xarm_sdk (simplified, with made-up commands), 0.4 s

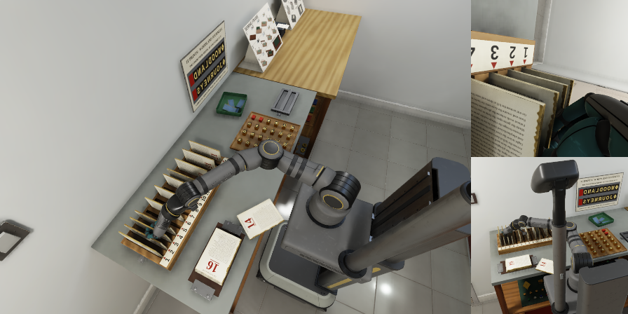R 611 351 113, 76 10 -65, -21 97 -8, 4, tips 13 31 105, 18 49 105, 3 46 105. Base. Camera 206 451 887, 28 -52 -81, -91 -42 -4
arm.set_servo_cartesian([611.4, 350.8, 113.1, -172.5, 49.4, -162.4])
arm.set_gripper_position(43)
arm.move_thumb(13.4, 30.9, 104.7)
arm.move_index(17.5, 48.9, 104.5)
arm.move_middle(2.9, 46.1, 105.5)
base.move(0.0, 0.0, 0.0)

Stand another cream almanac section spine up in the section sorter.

arm.set_servo_cartesian([576.2, 352.4, 138.5, -165.6, 48.2, -154.3])
arm.set_gripper_position(228)
arm.move_thumb(13.1, 22.3, 104.8)
arm.move_index(17.5, 57.7, 105.6)
arm.move_middle(2.9, 56.9, 105.3)
base.move(0.0, 0.2, 0.0)
